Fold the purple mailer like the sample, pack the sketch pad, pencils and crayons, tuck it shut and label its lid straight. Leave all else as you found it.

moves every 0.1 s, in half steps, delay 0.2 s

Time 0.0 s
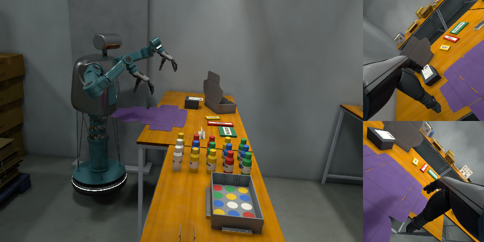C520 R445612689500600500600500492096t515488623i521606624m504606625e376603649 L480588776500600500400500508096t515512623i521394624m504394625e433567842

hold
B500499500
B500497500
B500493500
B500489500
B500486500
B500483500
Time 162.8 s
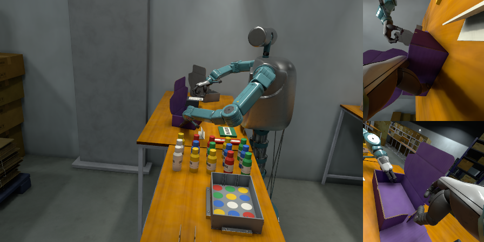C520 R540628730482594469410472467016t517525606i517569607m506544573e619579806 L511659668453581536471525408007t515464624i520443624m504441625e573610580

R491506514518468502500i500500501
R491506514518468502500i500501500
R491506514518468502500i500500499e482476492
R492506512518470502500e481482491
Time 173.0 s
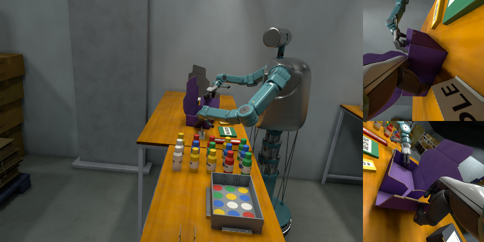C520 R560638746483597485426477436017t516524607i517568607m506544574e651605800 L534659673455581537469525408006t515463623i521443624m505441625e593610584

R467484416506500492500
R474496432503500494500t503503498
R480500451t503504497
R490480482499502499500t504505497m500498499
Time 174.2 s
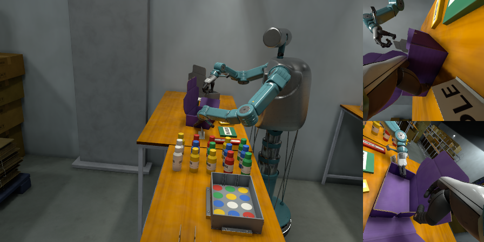C520 R556620733491599492425488435015t518526605i517569607m506543574e632599793 L534659673454581537470525408006t514463623i521443624m505441625e593610584

Rt500498503i500502504m500500502
Rt500491512i499512514m499500516
Rt501478517i500526517m498517538
Rt497470513i502528511m498551546
Rt498475506i505522503m499555533
Rt500485500i504508500m500539511
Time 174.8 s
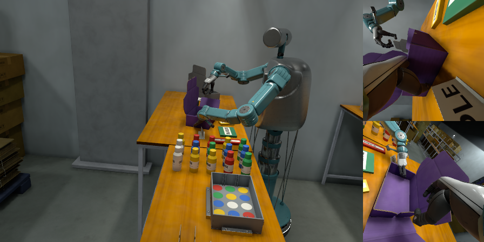C520 R556621733491599492425488435034t518515618i516583622m505545593e632599793 L534659673454581537470525408006t514463623i521443624m505441625e593610584

Rt500494499m500518500
Rt499496499i501502499m500510499
hold
Ri500502500
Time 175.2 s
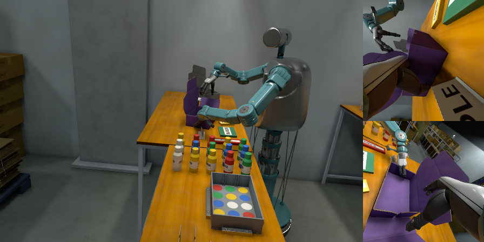C520 R556621733491599492425488435096t517490624i521603625m504600625e632599793 L534659673454581537470525408006t514463623i521443624m505441625e593610584

Ri500499501
R502506514498496504500t500505501i500490501m500494500
R511516544492486512500t500510501i500485501m500489500
R519524566489478518500t500513501i500488500m500488500
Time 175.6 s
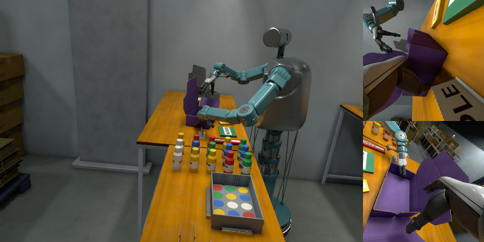C520 R556621733491599492425488435096t515488623i521605624m504606625e632599793 L534659673454581537470525408006t514463623i521443624m505441625e593610584

R522528575488474522500t500513500i500489500m500488500
R522528575488474522500t500512500i500489500m500488500
R520528576489476521500t500511500i500495500m500488500
R520526576489476521500t500506500i500496500m500495500
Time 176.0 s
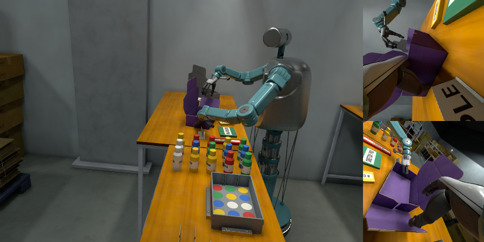C520 R559624745481597483437475427074t515501624i521589625m504593625e645601800 L534659673454581537470525408006t514463623i521443624m505441625e593610584

R522526575488476522500t500505500m500496500
R522528572488476522500t500504500i500496500m500499500
R518532567489476521500t500501500i500499500
R512540549491480517500m500499500
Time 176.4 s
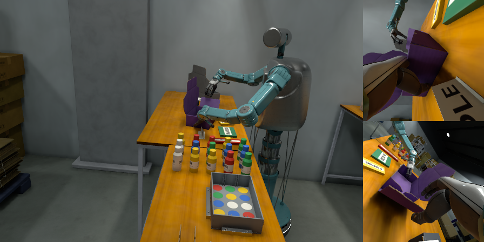C520 R564630761470591470456459420056t515511624i521581625m504582625e656604802 L534659673454581537470525408006t514463623i521443624m505441625e593610584

R502558514492490510500
R492558483493498504500
R486538464493500501500
R480512451488502505500e492522483
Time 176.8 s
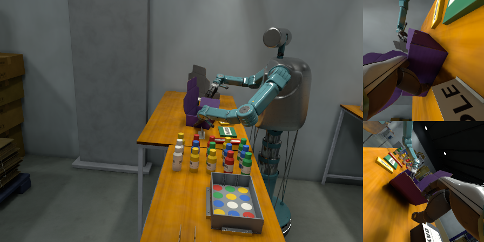C520 R567638770463583459472448419053t515512624i521580625m504581625e657609799 L534659673454581537470525408006t514463623i521443624m505441625e593610584

R474496432480504513500e496530474
R471490418474506519500
R470490414469508520500
R473500419472510520500
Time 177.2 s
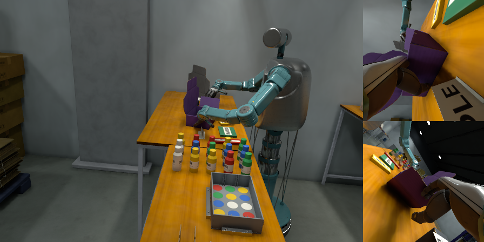C520 R563642759459577451474439425053t515512624i521580625m504581625e655615794 L534659673454581537470525408006t514463623i521443624m505441625e593610584

R475514434476512519500
R479524447485514516500
R482524457499514511500i500501500
R486518458515514508500e516512488
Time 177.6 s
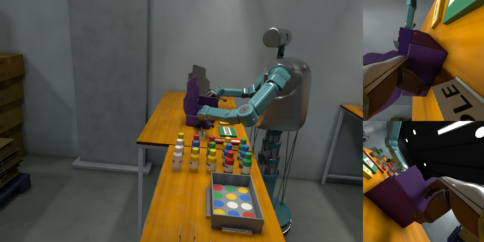C520 R557641742445559441480422441053t515512624i521580625m504581625e655625782 L534659673454581537470525408006t514463623i521443624m505441625e593610584

R489510458527514503500
R492506461530512500500i501501500
R493506471527508500500
R494506481523504498500
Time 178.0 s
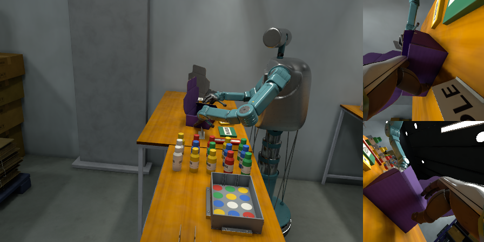C520 R554644734436559452478425437054t515512624i520581625m504581625e658629778 L534659673454581537470525408006t514463623i521443624m505441625e593610584

R494506487521504497500
R493506490516502497500i501499500
R496504496509502498500
hold
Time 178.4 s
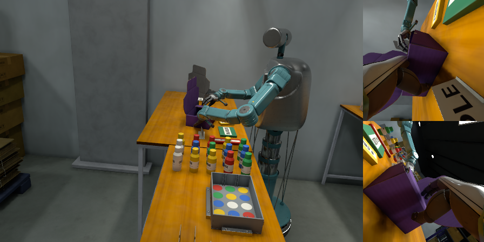C520 R553645730434567466475437426054t515512624i521582625m504581625e657626782 L534659673454581537470525408006t514463623i521443624m505441625e593610584

hold
hold
R497506497503498497500t500505500i500499500m500495500
R497510497506496492500t500511500i500499500m500490500
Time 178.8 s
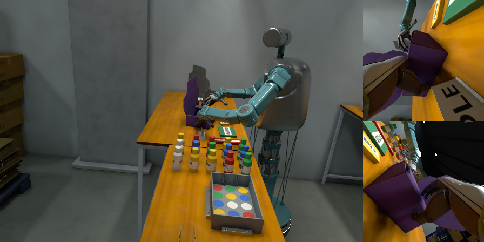C520 R553645729434569469474440424054t515512624i521582625m504581625e657625784 L534659673454581537470525408006t514463623i521443624m505441625e593610584

R496512498508496490500t500504500i500497500m500499500
R496512498508496490500t500503500i500495500
R496514498506496492500t501505499i500491499m500499499
R497514500506496492500m500498499
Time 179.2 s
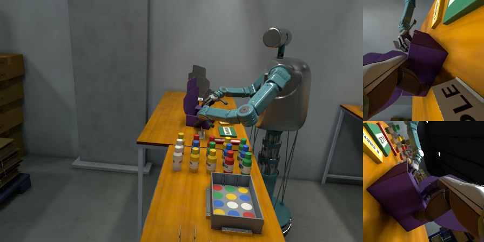C520 R553647729438573470473444422047t515517624i521582625m504576625e655623785 L534659673454581537470525408006t514463623i521443624m505441625e593610584

R499516499508496490500i500493500m500498500
R497518497509496489500
R497518497511496488500t502503500i500494500m500499500
R499518499511496488500t502504500m500498500
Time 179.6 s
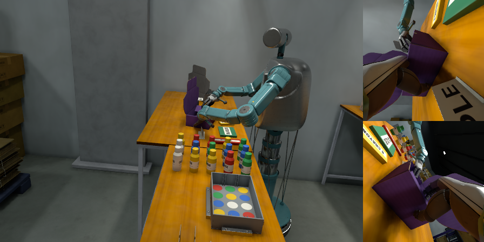C520 R553649729443578473471450418042t514520624i521578625m504575625e652621786 L534659673454581537470525408006t514463623i521443624m505441625e593610584

R500518497509496489500
R500518497509496489500t502505500i500496500m500498500
R497518497508496488500i500496500m500498500
R497516497508496488500t502505500i500495500m500498500
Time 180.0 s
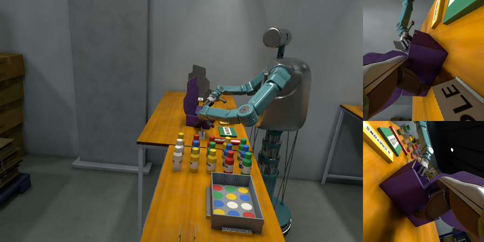C520 R553652729450584477470459414038t515521624i521575625m504574625e648619787 L534659673454581537470525408006t514463623i521443624m505441625e593610584

R499516499509496489500t502507499i500495499m500497500e481488503
R499516499509498489500t502508499i500494499m500497500
R499518499509498489500t502509499i500494499m500497500
R500518497506498489500t502509498i500494499m500496499
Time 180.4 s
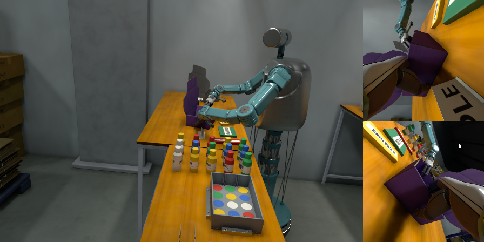C520 R554655729457589482469467411032t515524624i521571625m504571625e645617787 L534659673454581537470525408006t514463623i521443624m505441625e593610584

R499518496506498489500t502510498i500494499m500496499
R499518496506498489500t502510498i500494499m500496499
R499512496505498493500t502505500i500498500m500499500
Rt502502500i500499500
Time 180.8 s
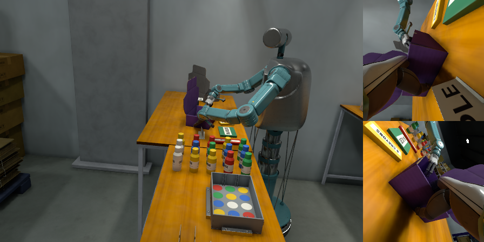C520 R554658730464592486468474409024t515528623i520567624m504567624e642615787 L534659673454581537470525408006t514463623i521443624m505441625e593610584

Rt502500500i501500500m500500501
Rt502500500i500501500
Rt502503500i500499500m500499500
R499508501t503514496i500492498m500495498
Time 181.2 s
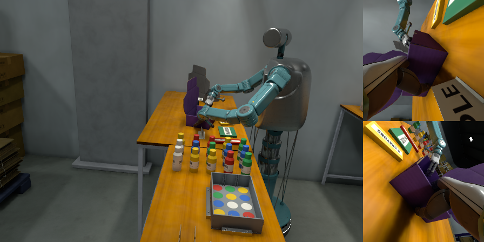C520 R554658730466593488468476408026t515527624i521568625m504568625e640615787 L534659673454581537470525408006t514463623i521443624m505441625e593610584

R498512507t503519494i500489497m500494497
Rt503519495i500487497m500492498
R500510506t502518495i499487497m500492498
Rt502518495i499486497
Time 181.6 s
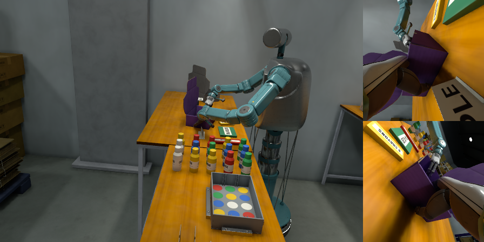C520 R554659730466593487468476408023t516530623i521567624m504568624e640615787 L534659673454581537470525408006t514463623i521443624m505441625e593610584

R500508506t503519494i499485496m501491497
Rt503520493i500484495
hold
R500508506t503521492i500483494m500490496
R500508508
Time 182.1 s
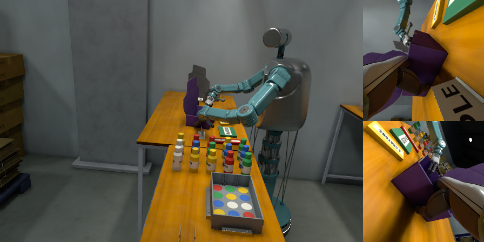C520 R554659730466593487468475408022t516531623i521568625m504568625e641615787 L534659673454581537470525408006t514463623i521443624m505441625e593610584

Rt503523491i499482494m500489496
hold
R501506510t503524491i499480494m500488496
hold
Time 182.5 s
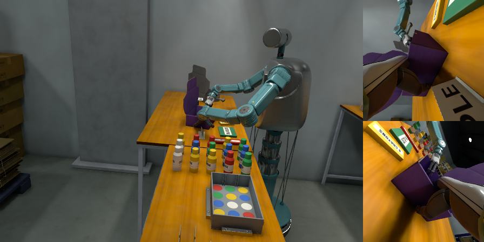C520 R554659731466593487468475408021t516532623i521568625m504568625e641615787 L534659673454581537470525408006t514463623i521443624m505441625e593610584

R501506510t503525490i499479493m500487495
R501506510t503525489i499478492
hold
hold
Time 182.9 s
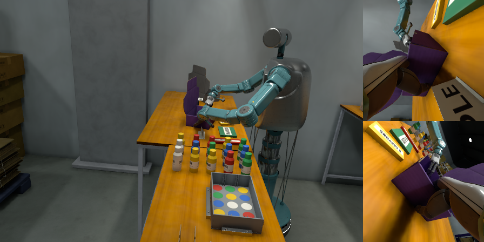C520 R555659731466593487468475408020t516533623i521568625m504568625e641615787 L534659673454581537470525408006t514463623i521443624m505441625e593610584

hold
hold
hold
hold
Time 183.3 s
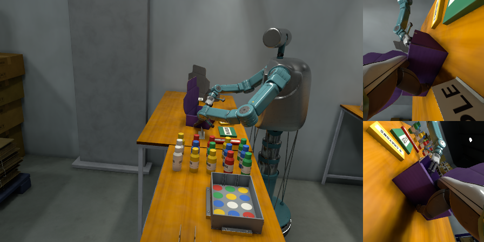C520 R555659731466593487468475408014t516535622i521563624m503564623e641615787 L534659673454581537470525408006t514463623i521443624m505441625e593610584

R497500500501500501500t502519493i499486496m501492498
R495496494t501507498i500495499m500497499
R496502493t500500499i500501500m500501500
R495510494499500499500t500500499i500502500m500502500
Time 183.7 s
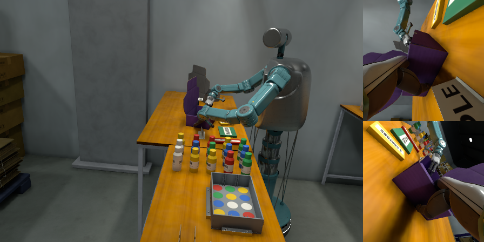C520 R555659731465593487468476408014t516534623i521562624m504563623e641615787 L534659673454581537470525408006t514463623i521443624m505441625e593610584

R496510496t500500499i500503500m500503500
Rt501500500i500503500m500503500
Rt501500500
Ri501500500m500501500
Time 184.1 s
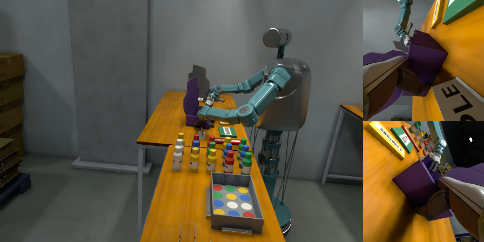C520 R554660731466593487468476408020t515531622i521565624m504566623e641615786 L534659673454581537470525408006t514463623i521443624m505441625e593610584

Ri500499500
Rm500499500
Rt500495502i500503502m500501502
Ri500500502m500499502
R499502501m500498501
Rt500497501i500495500m500496500
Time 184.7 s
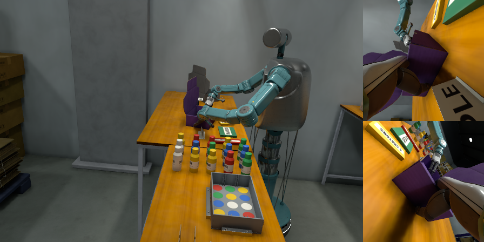C520 R554660730466593487468476408023t515529623i521566624m504567624e641615786 L534659673454581537470525408006t514463623i521443624m505441625e593610584

R498504504i500494500m500495500
R498504504i500494500
R500504506i500494500m500495501
Ri500499499m500495500
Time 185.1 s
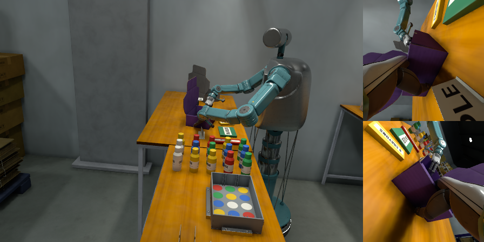C520 R554660730466593487468475408021t515528624i521563626m504564625e641615786 L534659673454581537470525408006t514463623i521443624m505441625e593610584

R500504506t501504499i499494498m501498499
R498504507t502518495i499486495m501494497
R500504508t503530489i499478491m501490495
R500502508t504531487i499475489m500488494
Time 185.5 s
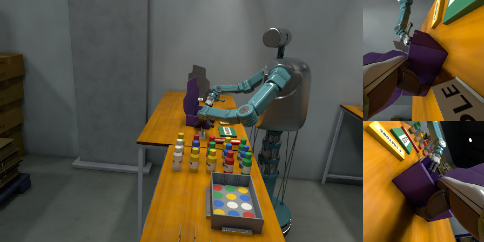C520 R554660730466593487468475408019t515527624i521561626m504561626e641615787 L534659673454581537470525408006t514463623i521443624m505441625e593610584

Rt503531487i497475489m500488494
R499500501i497480491m500491496
R498498504
hold
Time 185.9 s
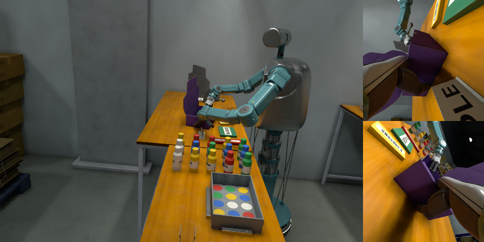C520 R555660731466593487468476408004t515536622i520554624m504556623e642615787 L534659673454581537470525408006t514463623i521443624m505441625e593610584

R497500506
Ri500479489
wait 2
R498498504506504513500t504520491i500483492m501493497
R498496504510508526500t503515494i500487494m501495498
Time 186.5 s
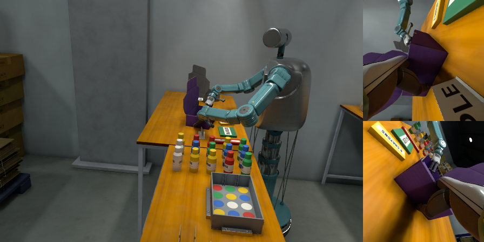C520 R555660731466593487468476408004t514537622i520554625m503557624e642615787 L534659673454581537470525408006t514463623i521443624m505441625e593610584

R501498504510508532500t502511496i501489495m501496498
R501500504511508533500t502508497i501491496m501496498
R501504504510508529500t501506498i500492497m500496498
R498508504507506523500t500505499i499493498m500497499
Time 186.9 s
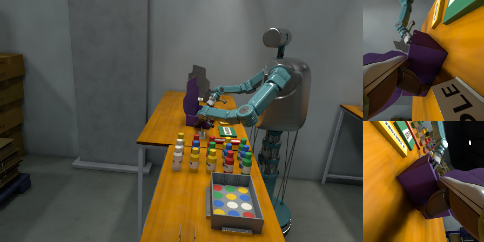C520 R555659732453588493468476408005t515536622i520555625m504557625e646616789 L534659673454581537470525408006t514463623i521443624m505441625e593610584

R498514504t499504499
R498522504i499494498
R498532504t498504499
R498538504506500503500t498503499m500497499
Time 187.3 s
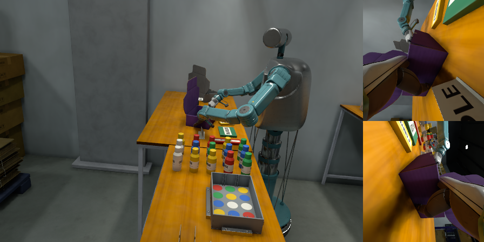C520 R555659732441580499468475409006t517535623i522555625m504558625e651619788 L534659674454581537470525408006t514463623i521443624m505440625e593610584

R500540506t500504499i499495498m500498499
R500538506
hold
hold
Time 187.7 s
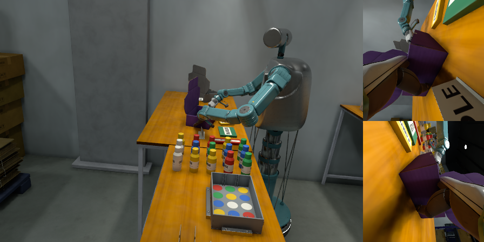C520 R554659732441581498468474409006t515534623i521554625m504557625e651619788 L534659674454581537470525408006t514463623i521443624m505440625e593610584

R500544506
R500548506
R500550506
hold
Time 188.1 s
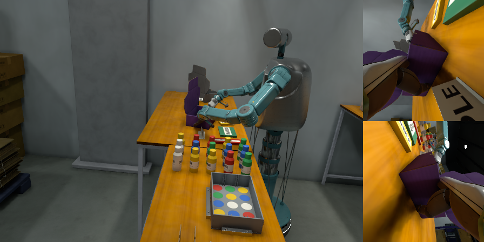C520 R554660732441581498468474409006t515534623i521554625m504557625e651619788 L534659674454581537470525408006t514463623i521443624m505440625e593610584

hold
hold
R501524504t500502500i500498500m500499500 L500510500t501497499i500502499m500501499
R501504501t501500500i500499500m500500501 L500500500t500499500i500500501m500501500
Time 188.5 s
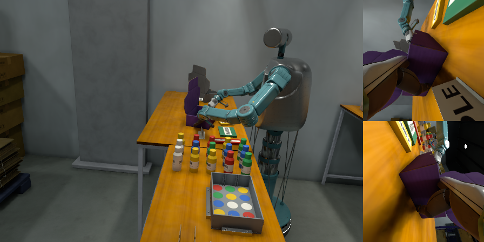C520 R554660732441581498467474409006t515534623i521554625m504557625e651619788 L534659674454581537470525408006t514463623i521443624m505440625e593610584

R499500499t500499500i500500499m500501500 L500498500t500501500i500499500m500499500
R500498500t500498500i500501499m500501499 L500496500t500502500i500498500m500498500
R501498499t500498500i500502500m500502499 L501494499t500502500m500498500
R503494500t500497500i500503500m500503500 L504490499t500503500i500497500m500497500
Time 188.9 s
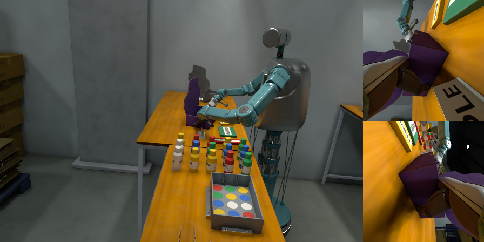C520 R554659732441581499468476408009t515533623i521555625m504558625e651619788 L534659674454581537469524408009t514464624i521442625m505439625e593609583

R509474498t500491500i500513500m500510500 L510472496t500509500i500491500m500492500
R516452494t500490500i500514500m500511500 L516452494t501511501i500490501m500492500
R524432491t500494501 L523432493m500494500
R529422490t500497501 L527420491i500496500
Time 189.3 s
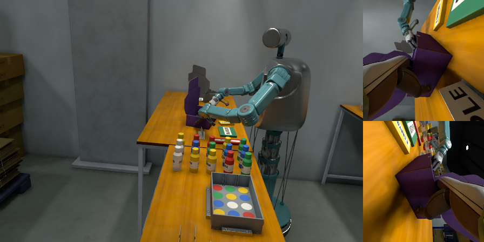C520 R556655731440580500468476408023t515527623i521564625m504565625e652619789 L536654673453580537469524408021t514470624i521435625m504433625e594608581

R527422491 L527420491t500502500
R523432493 L523434493e500460473
R513460494 L513462496t500501500
L504488499
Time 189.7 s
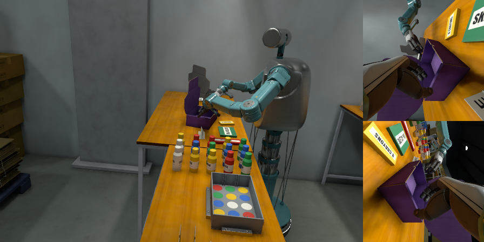C520 R562639729439579500468476408034t515522624i521571625m504571625e654616792 L541638671453580537469524408032t515477624i521429625m504429625e594600574

hold
hold
hold
hold
hold
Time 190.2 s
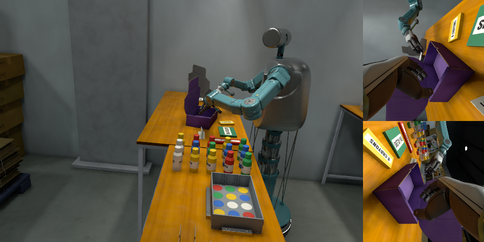C520 R562635729439580500468476408034t515522624i521571625m504571625e654615793 L542635671453580537469524408033t515477624i521429625m504429625e594596572

R501500499
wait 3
Lt500502500i500496500m500499500
L499500501t500515501i501481499m500489500
Lt500536497i501461493m499472498
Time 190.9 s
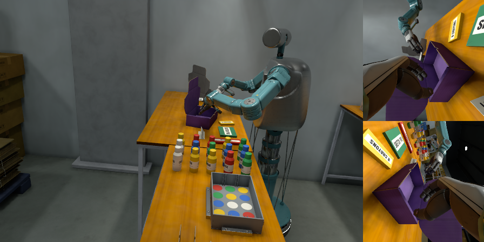C520 R563635729439580500468476408034t515522624i521571625m504571625e654615793 L542635671453580537469524408033t515477624i521429625m504429625e594596572

Lt500549487i500454487m500456491
Lt499542483i500462484m500454484
Li500478487
Lt501510491m500484490
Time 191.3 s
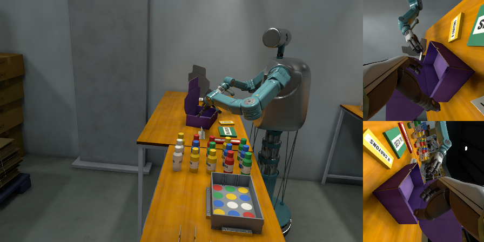C520 R563635729439580500468476408034t515522624i521571625m504571625e654615793 L542635671453580537469524408096t515519619i521385617m504393621e594597572

Lt501504495
Lm500498498
L504502502500492497500t500493506i500505505m500507506
L510506502502480490500t500489509i500511509m500511509
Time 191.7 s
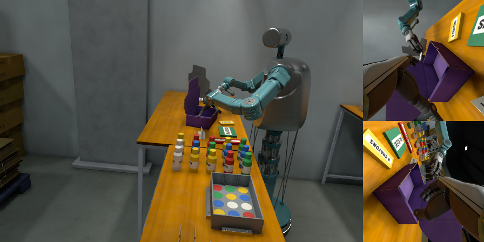C520 R563635729439580500468476408034t515522624i521571625m504571625e654615793 L542635671453580537469524408096t515536607i522370607m504370608e594597572

L514506504502470485500t500493506i499504502m500502500
L515506505502468485500t500503498i500501501m500501501
L514506506502468485500t500501500i500503503m500503503
L514506506502466485500i500503503m500504504
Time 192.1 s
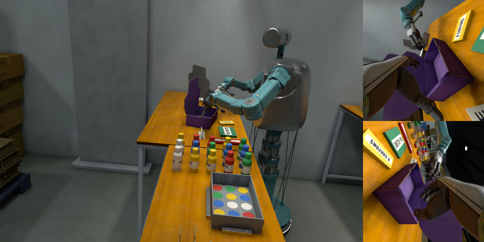C520 R563635729439580500468476408034t515522624i521571625m504571625e654615793 L544636671454583530486527405096t515528614i521377612m504376613e595596571

L514506506502466485500t500497502i500504503m500504503
L515506505502466485500t500497502
L514506504502466485500t500497502i500502501
L513506505502466485500t500490505i500509504m500505502
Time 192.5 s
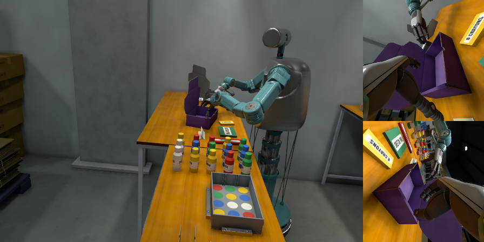C520 R563635729439580500468476408034t515522624i521571625m504571625e654615793 L547637672457588521512528405096t515528614i521380615m504380617e597602573

L513506505502468485500t500500499i500501500m500501500
L513506505502468485500t500501499i500498499m500499499
L513506505499466484500m500498499
L513506505501466486500
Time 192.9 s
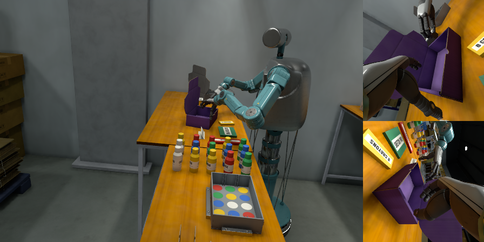C520 R563635729439580500468476408034t515522624i521571625m504571625e654615793 L550639673464592513538527412096t515523616i521384617m504382618e600610577

L514506504502468485500
L514506504502468485500
L513508505502468485500
L513508505502468485500
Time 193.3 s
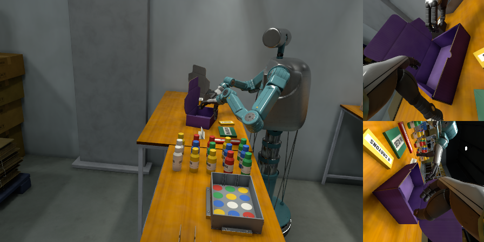C520 R563635729439580500468476408034t515522624i521571625m504571625e654615793 L554640673473596506561522424096t515525615i521381616m504381617e602617584

L513506505499468484500
L513506505499468484500
L513506505502468485500
L513508502502468485500
